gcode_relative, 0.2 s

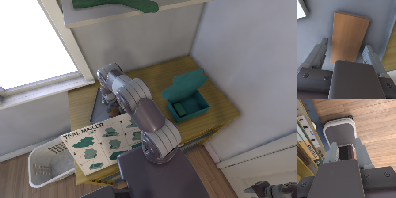R 394 -126 124, -7 0 -100, -1 -100 0, 38. L -70 611 31, 0 0 -100, 83 -56 0, 79. Base. Head 68 56. Camera -32 70 888, 21 52 -83, 93 -38 0

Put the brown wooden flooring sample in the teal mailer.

T2 G91 G1 X0.3 Y0.2 Z-10.0
